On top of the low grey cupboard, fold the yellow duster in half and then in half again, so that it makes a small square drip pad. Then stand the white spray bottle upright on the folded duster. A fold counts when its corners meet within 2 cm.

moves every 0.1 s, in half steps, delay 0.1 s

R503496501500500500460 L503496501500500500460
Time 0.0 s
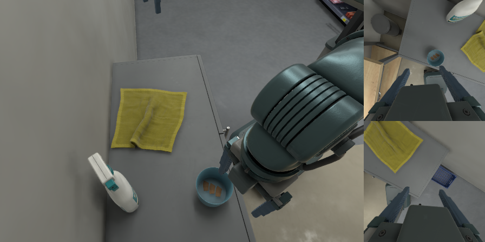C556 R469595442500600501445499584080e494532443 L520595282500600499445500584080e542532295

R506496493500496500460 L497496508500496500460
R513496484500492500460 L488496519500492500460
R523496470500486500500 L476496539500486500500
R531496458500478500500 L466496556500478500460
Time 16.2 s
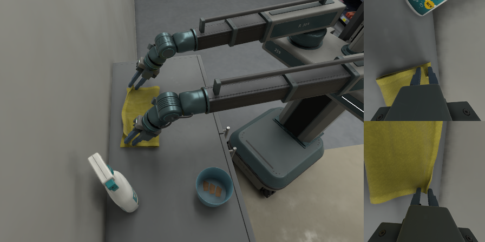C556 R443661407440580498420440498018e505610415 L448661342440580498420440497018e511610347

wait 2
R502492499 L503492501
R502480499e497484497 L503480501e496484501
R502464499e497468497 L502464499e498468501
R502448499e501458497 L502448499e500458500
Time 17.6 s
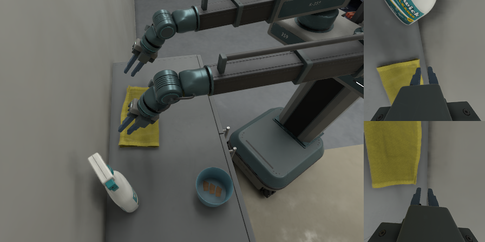C556 R443639406440580498420440497018e505589415 L448639342440580498420440497018e511589348

L502498499
hold
L502496499
R504496499500500500514
R503498492497504499500 L504496500
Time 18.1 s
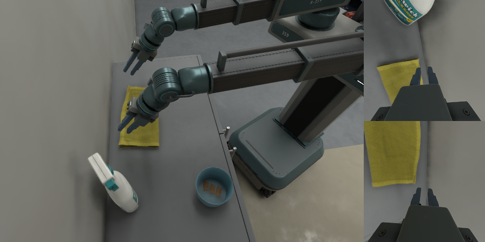C556 R443639407440580498420440498018e505589415 L448639342440580498420440497018e511589348

R505502485494510496500 L507496502
R507506474491516493500 L520496503
R509510462488522490500 L534496506498500501500
R510510453487526488500 L559496509
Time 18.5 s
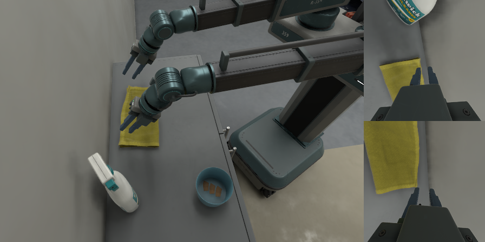C556 R444641401444583499418444511032e503589410 L452639342440580498420440498018e514589348

R510512453486528486500 L578496513498500501500
R510510453484528487500 L594496516
R509510456487526488500 L599496518498498501500
R508508460489524487500 L603496516497498499500
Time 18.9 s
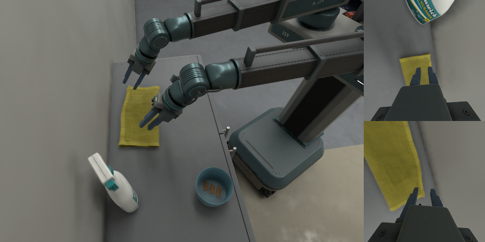C556 R446644391452588501417454533032e499589400 L470639346440580497420440498018e533589353

R509508462489524489500 L602498515497500499500
R507506463490524491500 L604498508497500499500
R508506465492522490500 L603496499496498500500
R508506465492520490500 L602496487496498500500
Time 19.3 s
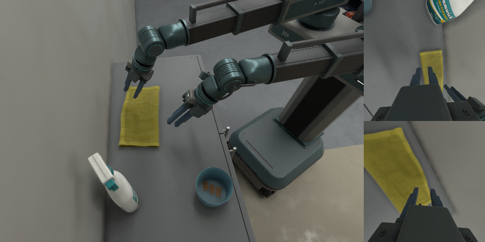C556 R447647383459591502421464550032e495589392 L492639347440580494420440499018e554589356

R507504467492522490500 L600496477494498500500
R507504467493522492500 L599496469493498498500
R509504467493522492500 L597496463491498499500
R509502467495522491500 L594496455491496499500
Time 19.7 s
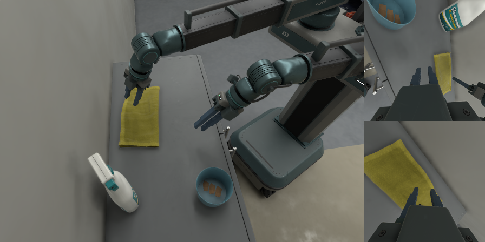C556 R448648376466594503429472564032e492589385 L513639341440579489420440501018e575589354

R507502467495522491500 L591494452489496500532
R506502466495522491500 L588492445487496501500
R507504463494524490500 L583490438486496503500
R508504460494526490500 L575488428486496503500
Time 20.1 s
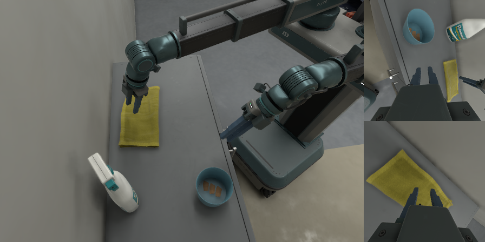C556 R449649369473596505439479576032e489589378 L531638329440578481421439504018e593589350

R508502460494528490500 L566486421484494502500
R510502460496530491500 L553482414480494503500
R510502458496530491500 L542478407481494505500
R509502456496530489500 L535476401479492506500
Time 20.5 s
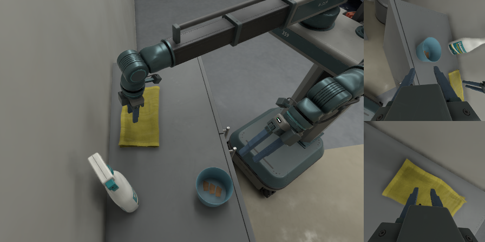C556 R451651360481598506456486589032e485589369 L543635311439573469422438508050e604589342

R508502454498532488500 L536474403478492504500
R508500454498532488500 L533474412480494503500
R510498453498532488500 L532474421481494505500
R509498456500532489500 L527476441484494504500
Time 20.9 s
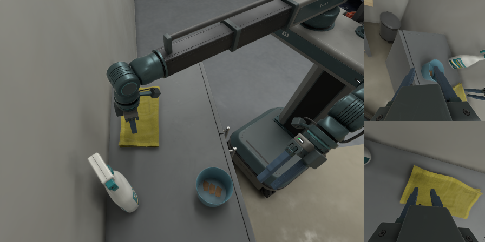C556 R453652350492599507477491597032e479589359 L550630291438565456424437514050e609589334

R508496459501530491500 L518482459488496502500
R507496467499524492500 L510488477
R505496479500516494500 L507492491496498501500
R503496490501508497500
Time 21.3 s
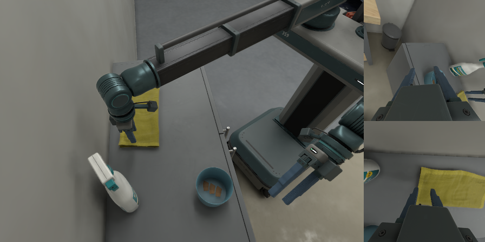C556 R454652342499600509494491599032e475589351 L552628285438562451424437516050e611589331

hold
R503496501
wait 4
R501496502
R499496503
hold
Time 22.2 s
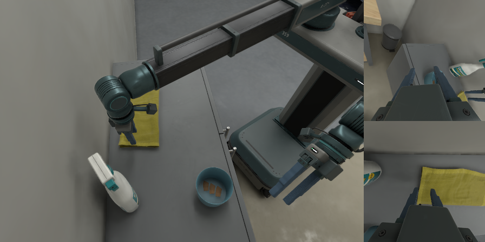C556 R454652342499600509495491599032e475589350 L552628285438561451424437516050e611589332

R501496502
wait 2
R503500501 L503500501
R503512501e498516501 L503514501e500516500
R501530502e498532501 L503530501e498532501
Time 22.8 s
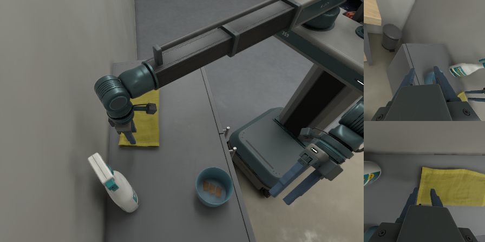C556 R454652342499600509495491599032e475590350 L553628285438561451424437516050e611590332

R501542502e498544501 L501544502e497544499
R501546502e498546501 L501548502e497546499
R502542499e500546500 L501542502e498546501
R502528499e498532501 L503528501e500532500
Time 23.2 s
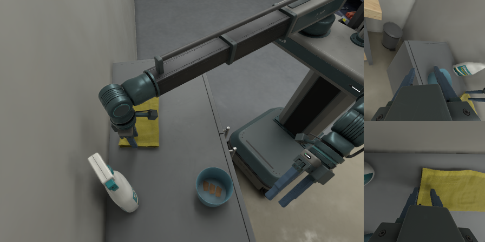C556 R454662342499600509495491599032e475600351 L552638285438562451424437516050e611600332

R503510501 L503510501
hold
hold
L500498500
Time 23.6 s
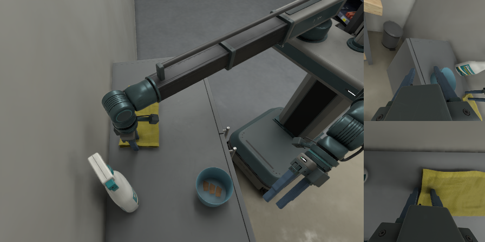C556 R454664342499600509495491599032e475602350 L553640285438561451424437516050e611602332

hold
R501498502498500501491
hold
R500496504499500498482
R500498506
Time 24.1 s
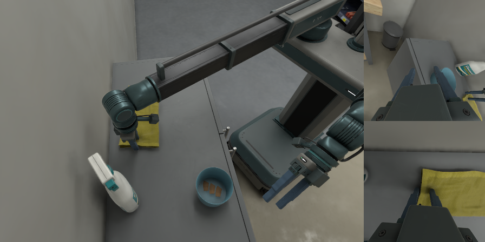C556 R454664343499600510495490599015e475602351 L553640285438561451424437516050e611602332

R501498504498500501492
R500498504
R501498504498500501495
R500498506499500498495
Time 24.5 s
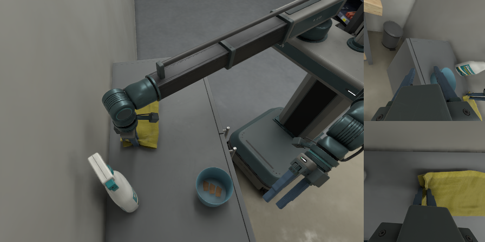C556 R454664343499600509495491599009e475602352 L553640285438561451424437516050e611602332

R500498506499500498495
hold
hold
hold
R500498504494500500500
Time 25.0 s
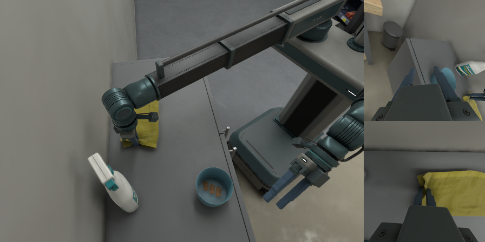C556 R454664344500600509495491600009e475602352 L553640285438561451424437516050e611602332

R500500504487500501500
R500500506478500500500
R499498509470500499500
R499494513463500497500
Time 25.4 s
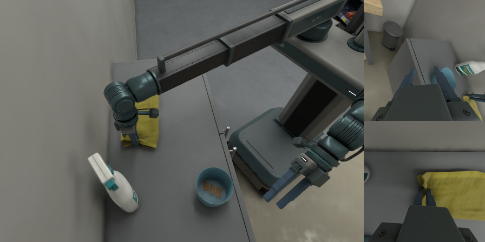C556 R454664344500600494495506600009e475602360 L553640285438561451424437516050e611602332

R499488520461502498500
R499482524461502498500
R500474528461500498500
R500466534461500498500
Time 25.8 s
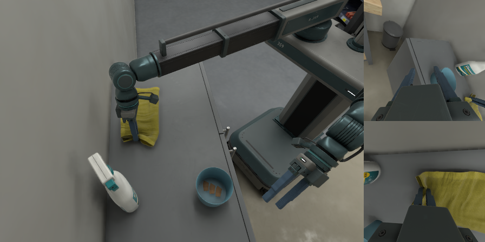C556 R453661348502594467496533594008e475602380 L552641285438561451424437516050e611602332

R500460539461500500500
R501456547461500500500
R500450556461500500500
R499446569463500497500
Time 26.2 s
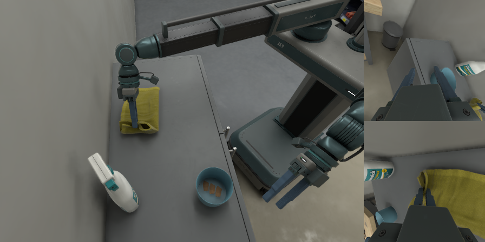C556 R453653358502581442496558581007e476602403 L553641285438561451424437516050e611602332

R498444578463500497500
R497448587468500499500
R498456595474500499500
R496472602485500499500
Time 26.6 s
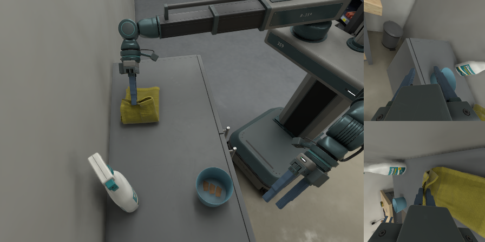C556 R452643376503566425497575566007e475602428 L553641285438561451424437516050e611602332

R497490604496498500500
R499518592513498501500
R499540575529500502500
R500550551537500501500
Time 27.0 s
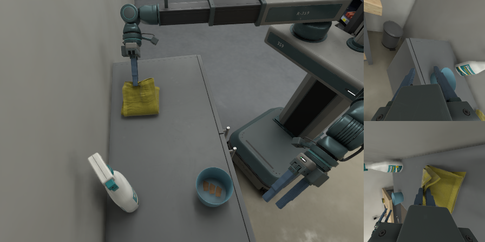C556 R451647396503571429496571571007e475602442 L552640286438561451424437516050e611602332

R499550530539500500500
R499544515537500503500
R501536508533500502500
R503526503526500501500
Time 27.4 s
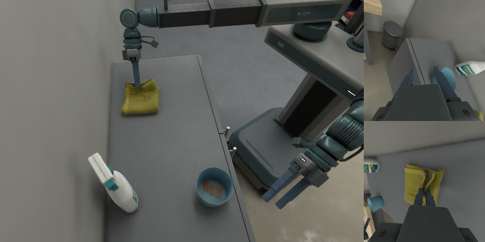C556 R451656401502586450496550586007e475602435 L552641286438561451424437516050e611602332

R503516501520500501500
R503506501
hold
hold
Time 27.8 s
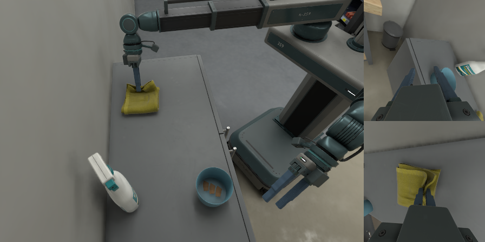C556 R451659401502590457496543590007e475602431 L552641285438561451424437516050e611602332

hold
hold
hold
R502498499
R504498499
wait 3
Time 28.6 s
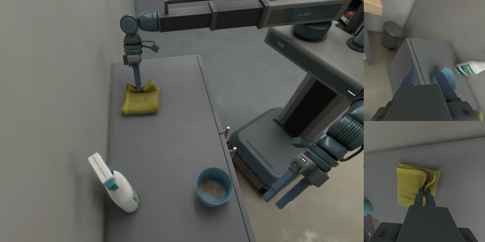C556 R451659401502591458496542590007e475602431 L552641285438561451424437516050e611602332

R502498499500500500517
hold
hold
hold
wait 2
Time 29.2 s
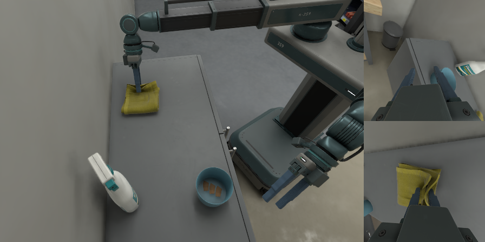C556 R451659400502591458496542591024e475602431 L552641285438561451424437516050e611602332

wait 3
R500492500 L503492501
R501478502e500482500 L503480501e498482501
R503462501e500466500 L503462501e498466501
R503450501e500458500 L502452499e500458500
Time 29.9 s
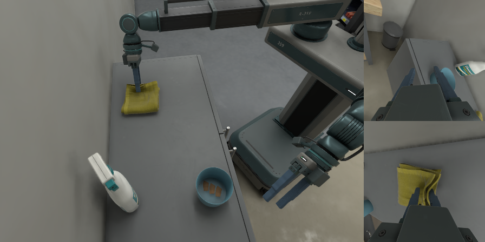C556 R451657401502591458496542590024e475598431 L552638286438561451424437516050e611598332

R502450499e499454498 L502450499e497454499
R502460499e499462498 L502460499e497462499
R502476499e501480497 L501478502e498480501
hold
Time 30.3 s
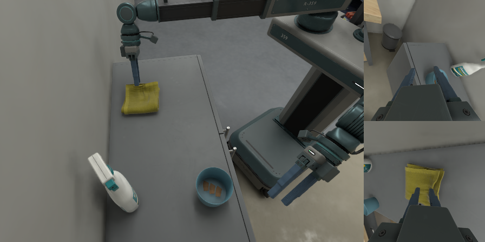C556 R451648400502591458496542590024e475591431 L553629285438561451424437516050e611591332

hold
hold
hold
R503494492498500505536
